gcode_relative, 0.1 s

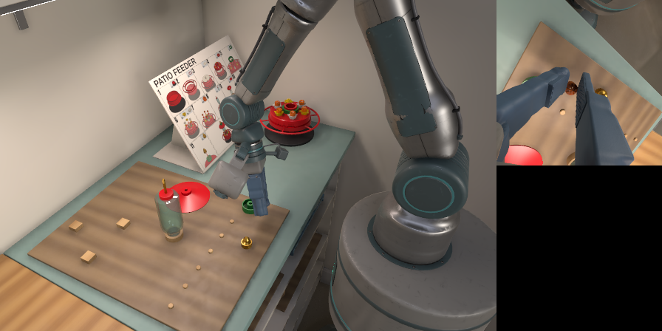R 359 63 59, -29 18 -94, -32 91 27, 16. Base. Camera 64 645 694, 39 -69 -61, -88 -48 -1

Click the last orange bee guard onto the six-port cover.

G91 G1 X7.8 Y-26.9 Z5.8 A-0.2 B0.3 C5.6 S14.5
